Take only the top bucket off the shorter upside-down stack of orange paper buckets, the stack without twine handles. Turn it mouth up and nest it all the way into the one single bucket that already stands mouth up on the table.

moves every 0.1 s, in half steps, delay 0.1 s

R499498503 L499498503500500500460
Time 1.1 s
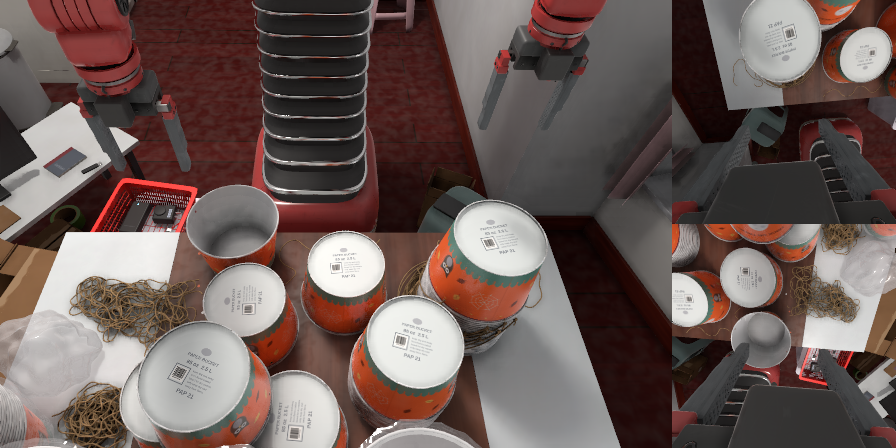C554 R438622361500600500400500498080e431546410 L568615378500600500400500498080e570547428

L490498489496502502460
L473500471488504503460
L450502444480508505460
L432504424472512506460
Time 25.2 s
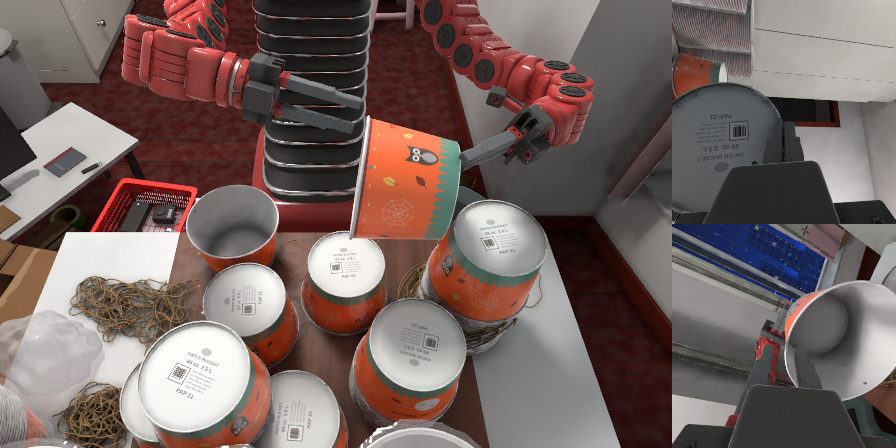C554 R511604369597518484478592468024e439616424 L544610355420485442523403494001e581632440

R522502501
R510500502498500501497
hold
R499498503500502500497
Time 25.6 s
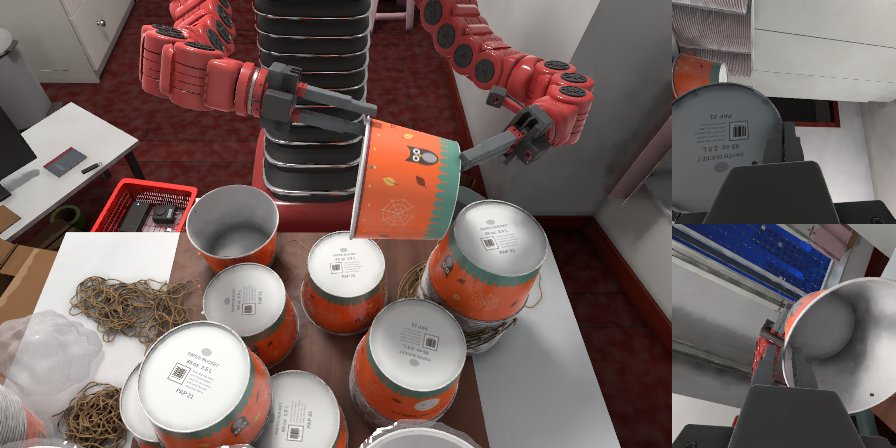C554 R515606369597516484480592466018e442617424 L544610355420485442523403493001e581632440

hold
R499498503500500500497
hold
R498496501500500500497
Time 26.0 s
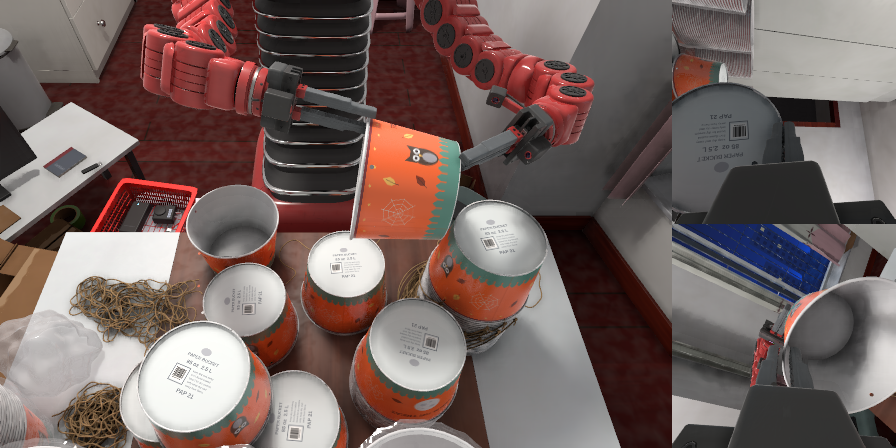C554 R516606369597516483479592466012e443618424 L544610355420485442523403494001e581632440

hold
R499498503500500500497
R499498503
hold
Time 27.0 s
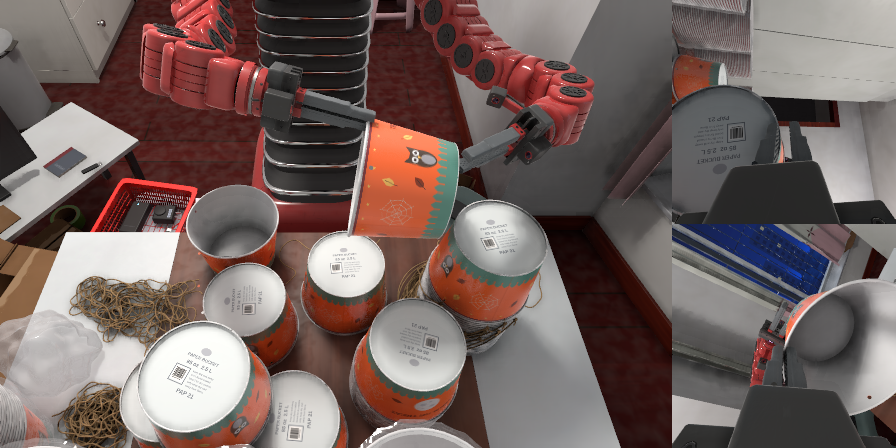C554 R515606369597516484479592466003e443617424 L545610355420485442523403494016e581632440

L515498500
R499498503500500500500 L532498498500500500514
R497502497503502507500 L551500496
R495510489508504516500 L562500496500500500540
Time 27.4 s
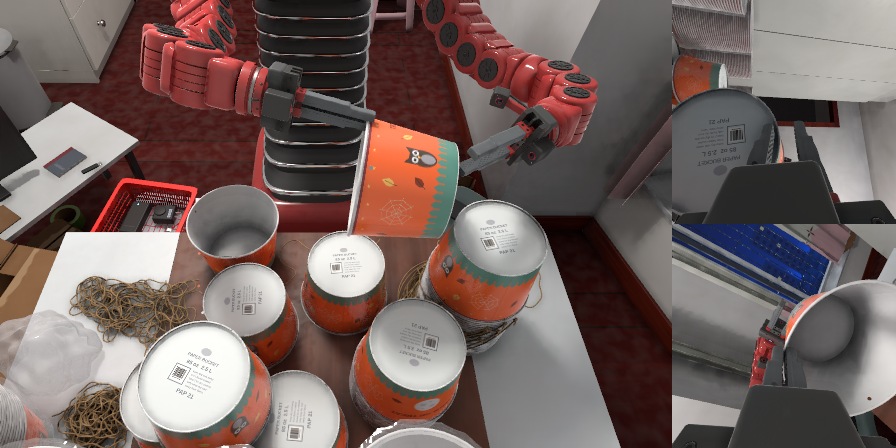C554 R515606369597516483479592466002e443617424 L547610354420485442523403494030e584631439

R492518484511508528500 L562502496500500500540
R489524481513510533500 L556498496499500498536
R484528481516512539500 L539498499
R481528482517514541500 L526496499501498497500
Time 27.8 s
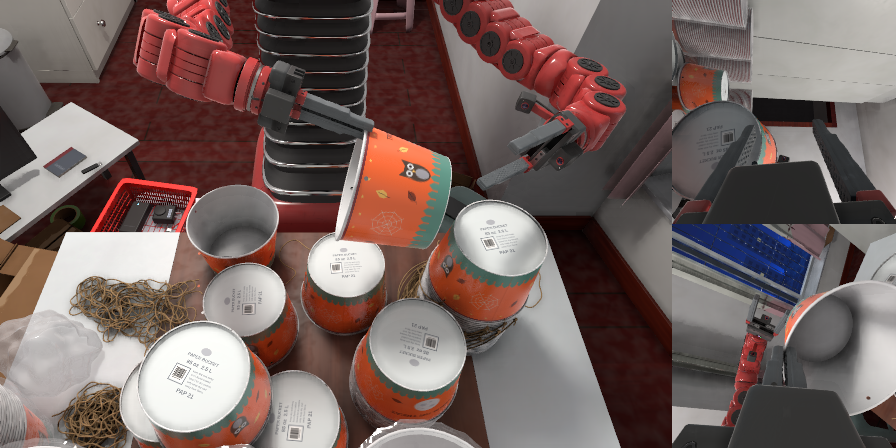C554 R515609366594530481466590472002e443612422 L557611353420484442524403494073e593624439

R479528483515514542500e504436485 L513498500
R479528488515514542500e502428486
R476530491515512542500e493420490
R473532495517512541500e494422487
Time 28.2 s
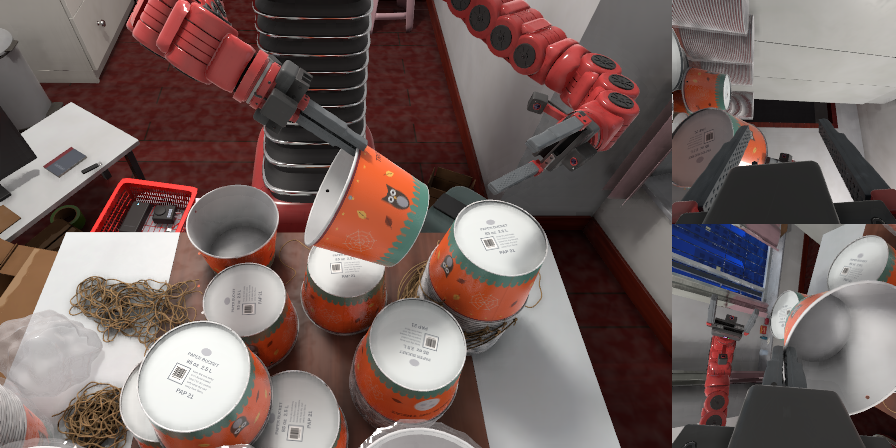C554 R512615363582553479443581484002e444602419 L561611353420485442523403494080e596621439

R470536496517512541500e499428487
R469536499515514542500
R464536503515514542500
R461534507515514542500
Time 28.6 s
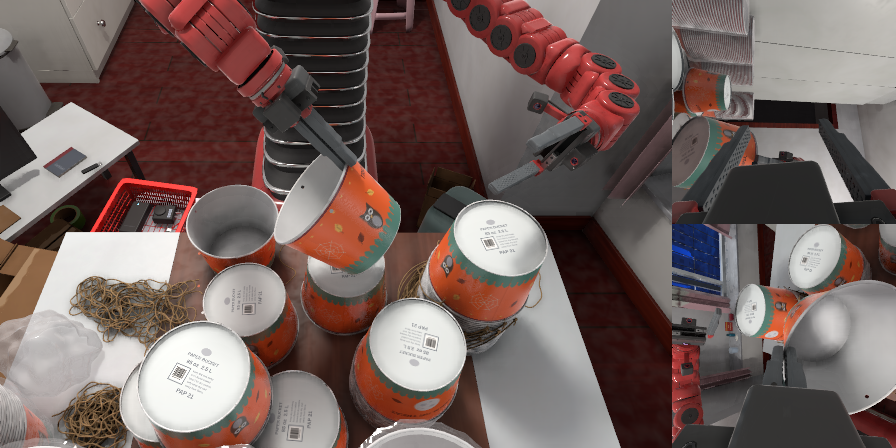C554 R507621362565573480425566497002e443590418 L561611353420485442523403494080e596621439

R459538510517512541500
R457536511517512541500
R453540517517512541500
R450538521515514542500e536458492 Le501496497
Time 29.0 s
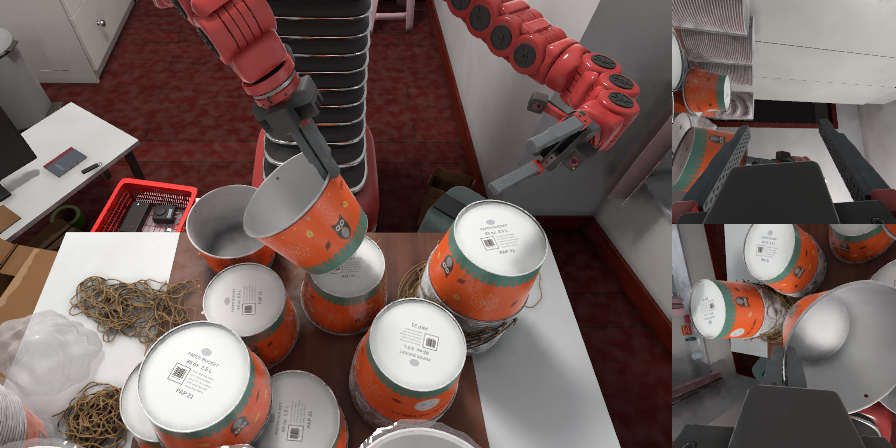C554 R501628363544588484412546508002e447580416 L561611353420485442523403494080e596621439

R446540525516514543500e538464496 Le501496497
R443540529516512543500e541474494 Le501496497
R436542532518512543500e540484495
R433542536518512543500e540502495 Le501496497
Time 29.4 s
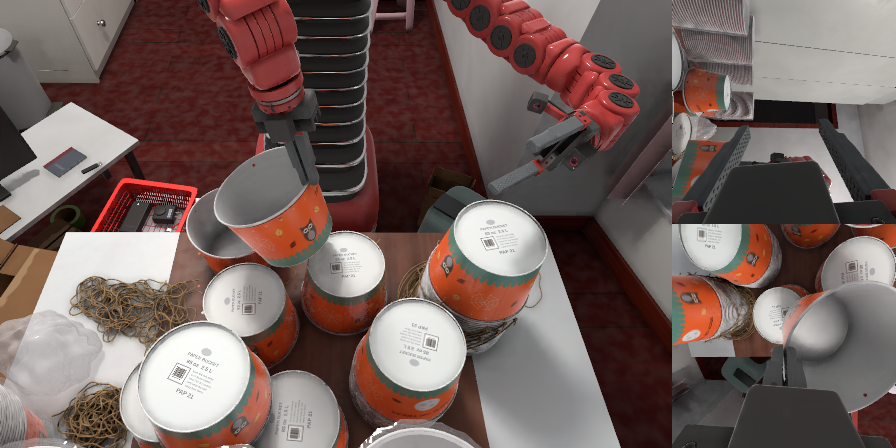C554 R492635367521597490404522519002e452574415 L561611353420485442523403494080e596621439

R430542539517514541500e536504497 Le501494497
R430540544517512541500
R435538541514510535500
R448528535511508528500
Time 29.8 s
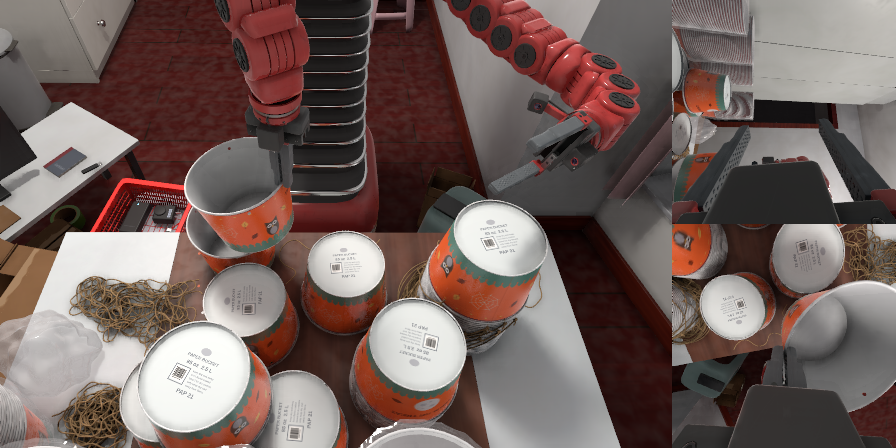C554 R481643373497600500404497528002e457574415 L561611353420485442523403494080e596621439

R468514521506504517500
hold
hold
hold
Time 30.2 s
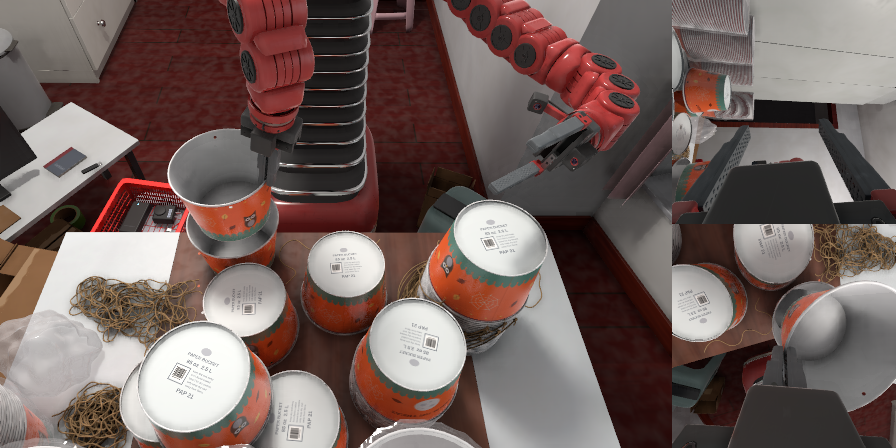C554 R474647377484599505406483530002e460573416 L561611353420485442523403494080e596621439

hold
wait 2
L495496503
hold
hold
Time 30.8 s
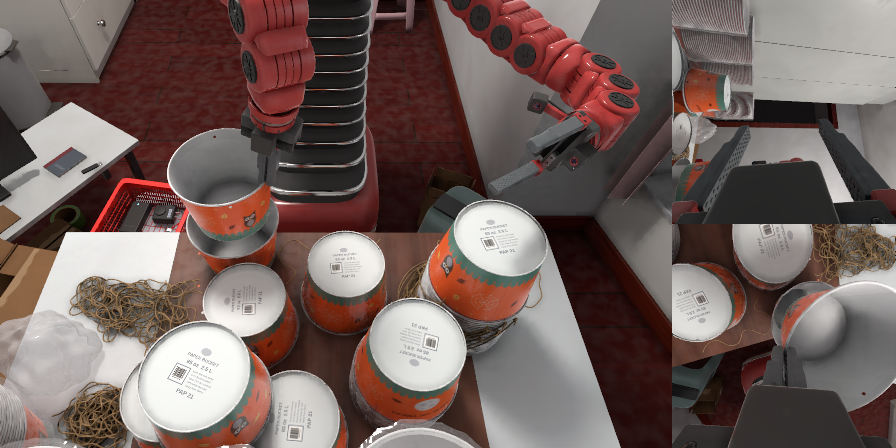C554 R474647377484599505406483530002e460573416 L560611353420485442523403494080e596621439

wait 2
R496524500
R495552498499500503500e506538495
R496586500e508566494 Le501496497
R498604501
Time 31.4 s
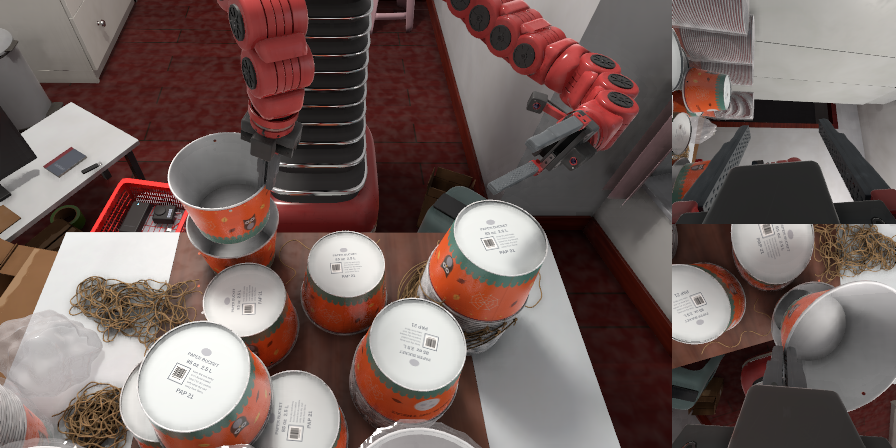C554 R474651377484599505406483530002e460575415 L560611353420485442523403494080e596621439

R499616503
R501614502
R500602504
R500582504
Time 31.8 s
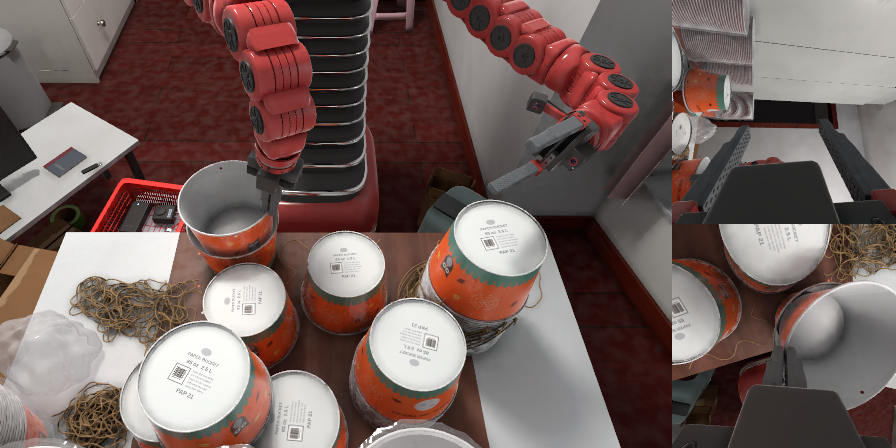C554 R473669376483598506406482530002e462586414 L560611353420485442523403494080e596621439

R499558503
R499538503
R498520501
R500510500497500499513
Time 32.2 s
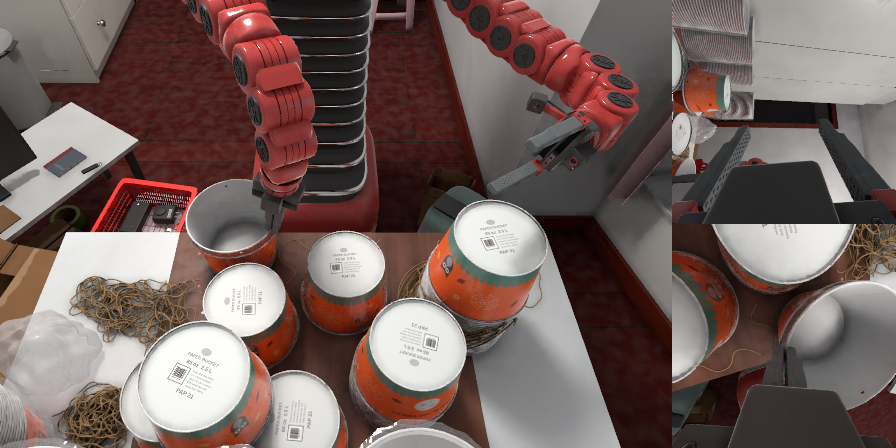C554 R474682377483598506406482530002e464593413 L560611353420485442523403494080e596621439

hold
hold
hold
R496496502
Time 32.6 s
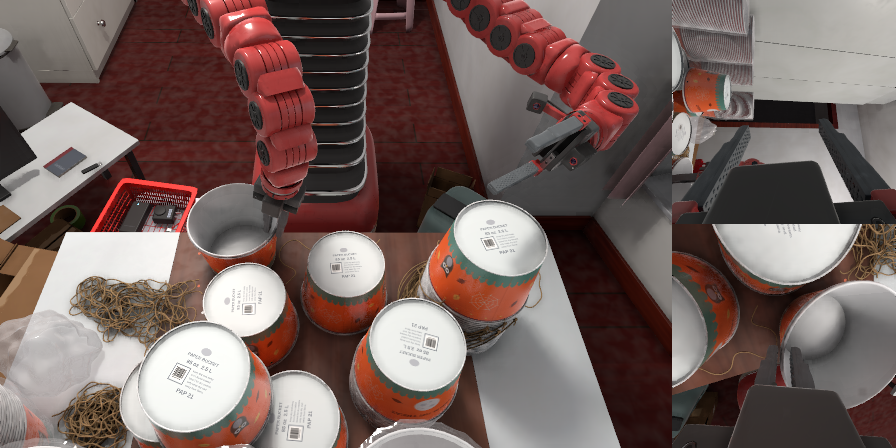C554 R474683377483598505406482530014e464594413 L560611353420485442523403494080e596621439

R496484502
R497468503500500500504
R499444503
R501424502500500500530
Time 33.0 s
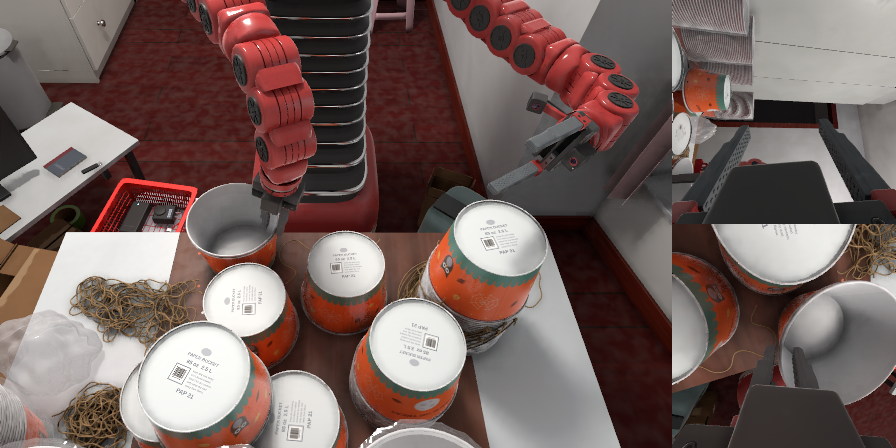C554 R473680377483598505406482530019e464593414 L560611353420485442523403494080e596621439

R500412500
R499414503502500499540
R497426503502500499532
R497442503
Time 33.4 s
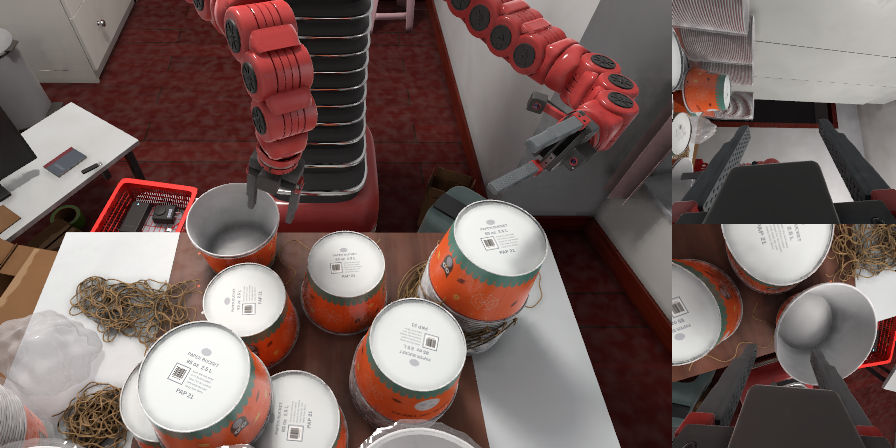C554 R474668377483598504406482530063e462585415 L560611353420485442523403494080e596621439

R496464502
hold
hold
hold
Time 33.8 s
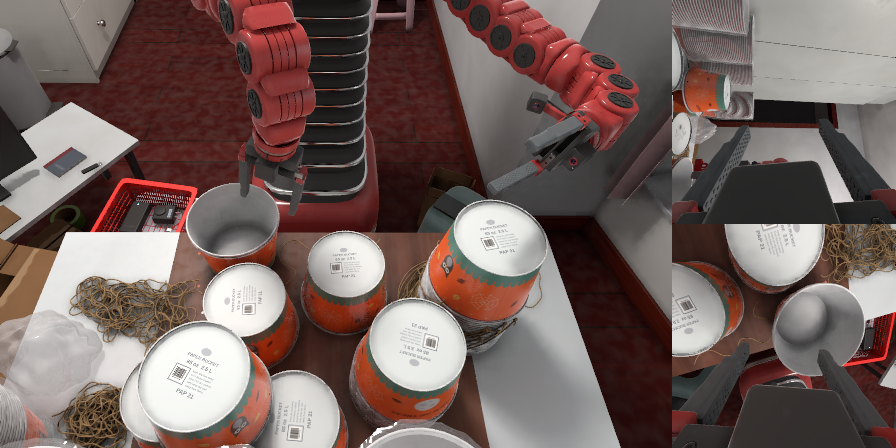C554 R474661376483598504406483530080e461582415 L560611353420485442523403494080e596621439

hold
hold
hold
hold
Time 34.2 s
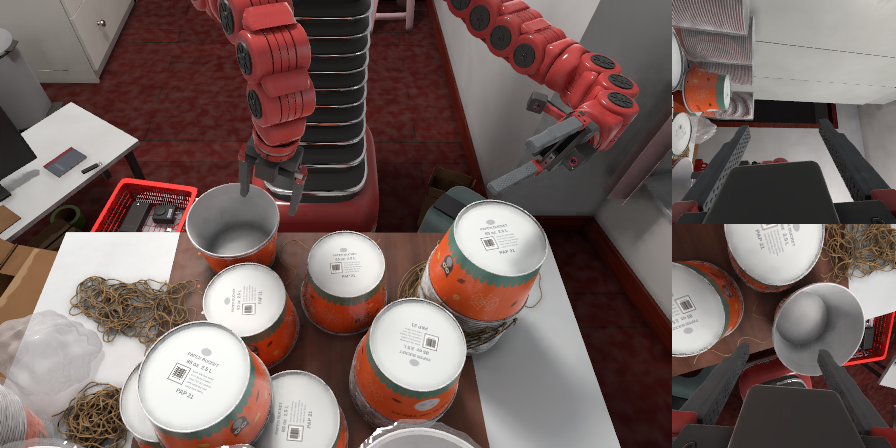C554 R474661377483598505406482530080e461582415 L560611353420485442523403494080e596621439

hold
hold
hold
hold
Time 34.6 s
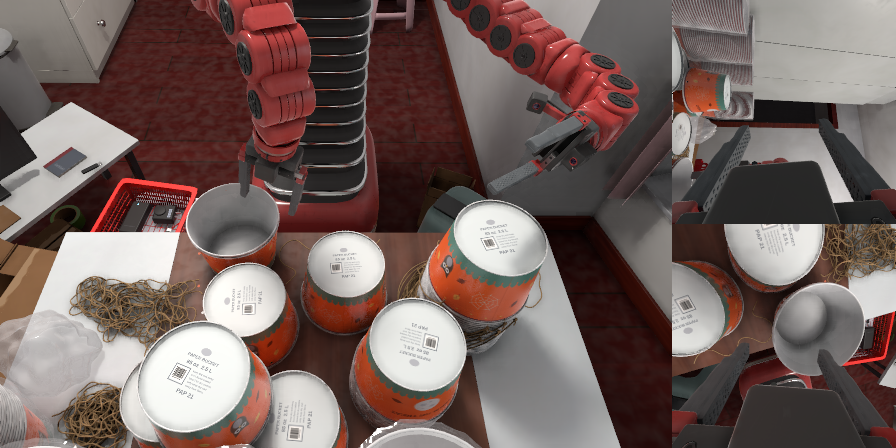C554 R474661377483598505406482530080e461582415 L560611353420485442523403494080e596621439

done
